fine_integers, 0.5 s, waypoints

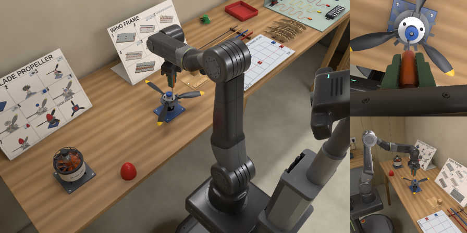R 498 -124 195, 0 0 -100, 36 -93 0, 20. Base. Camera -211 548 1068, 48 -47 -75, -70 -72 0
49762,-12428,19541,-30837,-5819,-28,1995,0,0,0

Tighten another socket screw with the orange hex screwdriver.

49729,-12431,20798,-30116,-8816,16,0,1,-4,1
